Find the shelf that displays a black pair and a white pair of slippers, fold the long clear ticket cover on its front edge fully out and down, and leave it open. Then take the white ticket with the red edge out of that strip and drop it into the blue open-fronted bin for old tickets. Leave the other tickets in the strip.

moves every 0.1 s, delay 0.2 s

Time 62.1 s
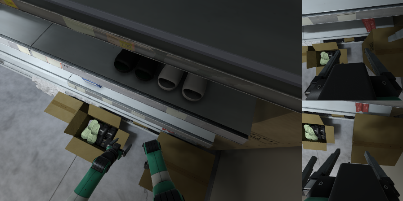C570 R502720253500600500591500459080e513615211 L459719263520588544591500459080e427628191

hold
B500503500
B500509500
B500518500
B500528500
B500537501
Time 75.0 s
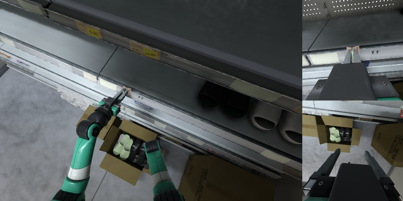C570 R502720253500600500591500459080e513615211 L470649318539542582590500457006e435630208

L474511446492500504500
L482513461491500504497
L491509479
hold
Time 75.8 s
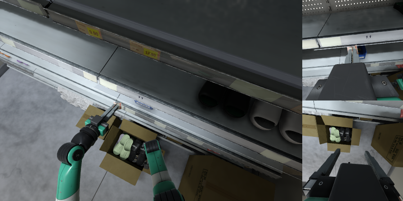C570 R502720253500600500591500459080e513615211 L460649298538547579590500457003e434628189

hold
R500501500e500501500 L500502500
R500506500e500506500 L500506500e500506500
R500513500e500513500 L500513500e500513500
R500520500e500520501 L500520500e500520500
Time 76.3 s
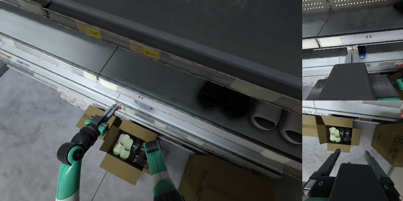C570 R502720253500600500591500459080e513615211 L460649298538547579590500457003e434628189

R500527500e497514512 L500527500e500524499
R500531501e496513515 L500531500e500526499
R500531501e497517512 L500531500e500527499
R500531501e499524504 L500530500e500528499
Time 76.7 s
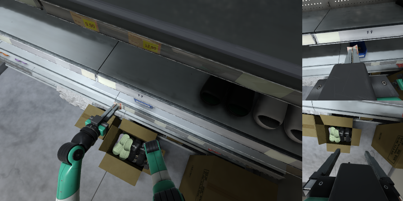C570 R502721252500600500591500459080e513613214 L460650298538547579590500457003e434628188

R500529501e500527500 L500528500e500528500
R500530501e500528499 L500529500e500528500
R500530501e500529499 L500529500e500528500
R499530500e500528499 L500529500e500528500
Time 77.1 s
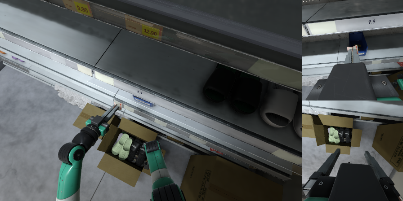C570 R502721252500600501591500459080e512611215 L460651298538547579590500457003e434627188

R499529500e500528500 L500528500e500528500
R499529501e500528500 L500528500e500528500
R500529501e500528500 L500528500e500528500
R500529501e500528500 L500528500e500528500
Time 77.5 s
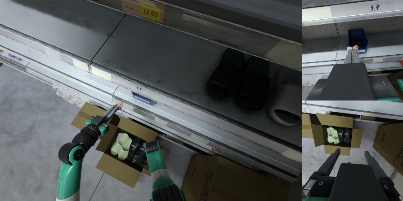C570 R502721252500600501591500459080e512611215 L460651298538547579590500457003e434627188

R500526501e501531497 L500525500e500528500
R500521501e505539484 L500520500e500526501
R500514500e504530485 L500513500e500518501
Re503517490
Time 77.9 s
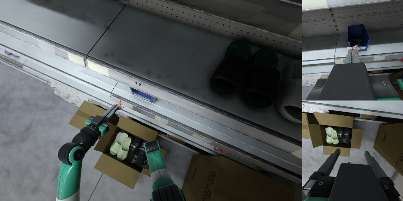C570 R502720253500600500591500459080e512611215 L460650298538547579590500457003e434627188

hold
R500500500
hold
hold
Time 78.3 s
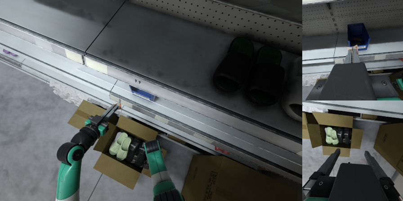C570 R502720253500600500591500459080e513615211 L460649298538547579590500457003e434628189

L511508517500499501500
L523516534499499501500
L532521547499499501500
L535521549498499501500
L535519550498499501500
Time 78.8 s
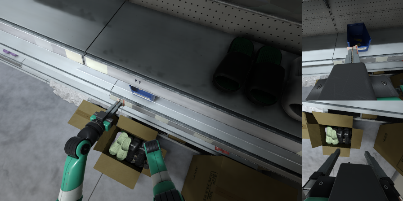C570 R502720253500600500591500459080e513615211 L466653307537548580591500458003e433630198

L536516551498499501500
L536511552498498501500
L536508552498498501500
L536506553497498501500
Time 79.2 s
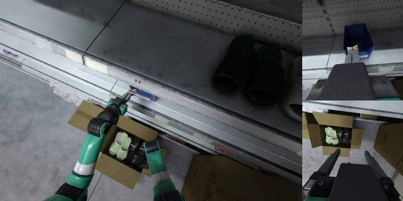C570 R502720253500600500591500459080e513615211 L477659322536550579591500459003e436630213

L535508552497499501500
L531518547496499502500
L525529540495499503500
L517535529494499503500
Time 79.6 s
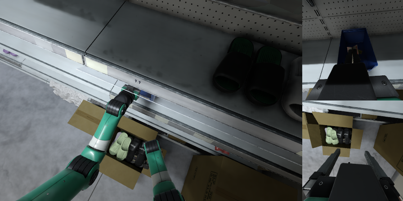C570 R502720253500600500591500459080e513615211 L489662341534552578592500460003e445625233

L510534519495500502500
L504524510496500501500
hold
hold
